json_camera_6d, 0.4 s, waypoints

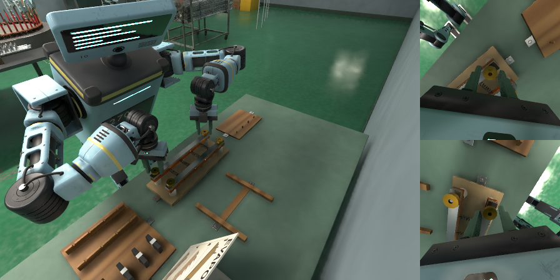R -197 107 799, 2 76 65, -99 -6 10, 38. L -23 -38 963, 2 76 65, 100 1 -4, 38. Base. Camera 674, -2 -76 -65
{"right": {"position": [-0.197, 0.107, 0.799], "rotation": [-0.109, 0.649, -0.753, -0.994, -0.056, 0.096], "gripper": 0.038}, "left": {"position": [-0.023, -0.038, 0.963], "rotation": [0.039, -0.648, 0.761, 0.999, 0.011, -0.041], "gripper": 0.038}, "base": [0.000, 0.000, 0.000]}

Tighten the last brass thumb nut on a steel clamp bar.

{"right": {"position": [-0.197, 0.107, 0.799], "rotation": [0.734, 0.432, -0.524, -0.679, 0.486, -0.551], "gripper": 0.038}, "left": {"position": [-0.023, -0.038, 0.963], "rotation": [-0.774, -0.398, 0.492, 0.633, -0.509, 0.583], "gripper": 0.038}, "base": [0.000, 0.000, 0.000]}
